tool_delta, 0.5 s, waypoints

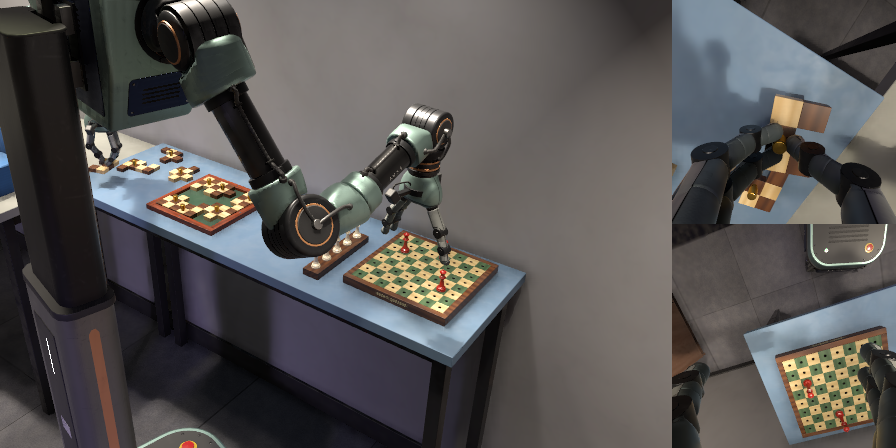R 173 683 1145, 0 100 0, -64 0 77, 126, tips 0 -75 146, 12 74 147, -12 74 147. L -642 843 1833, 0 100 0, -99 0 15, 2, tips 0 10 146, 12 -9 147, -12 -8 147. Base. Camera 919, 1 49 87, 100 -3 0

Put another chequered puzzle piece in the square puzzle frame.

R500500500 L518466484500500512498t500496499i500502499m500502499 B500500500
